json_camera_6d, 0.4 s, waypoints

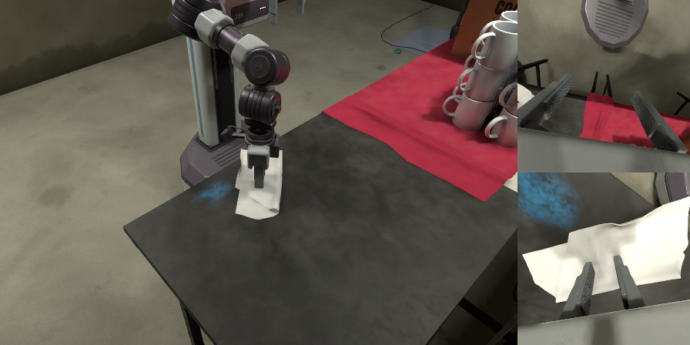R 3 21 948, 0 73 69, 9 -69 72, 33. L 86 -476 1138, 0 72 69, 75 -46 48, 104. Camera 1407, 0 -73 -69
{"right": {"position": [0.003, 0.021, 0.948], "rotation": [-0.996, -0.059, 0.064, 0.087, -0.686, 0.723], "gripper": 0.033}, "left": {"position": [0.086, -0.476, 1.138], "rotation": [-0.666, -0.515, 0.540, 0.746, -0.458, 0.483], "gripper": 0.104}}

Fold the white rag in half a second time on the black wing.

{"right": {"position": [0.002, 0.026, 0.953], "rotation": [-0.996, -0.059, 0.064, 0.087, -0.686, 0.722], "gripper": 0.014}, "left": {"position": [0.085, -0.476, 1.138], "rotation": [-0.666, -0.515, 0.540, 0.746, -0.458, 0.483], "gripper": 0.104}}
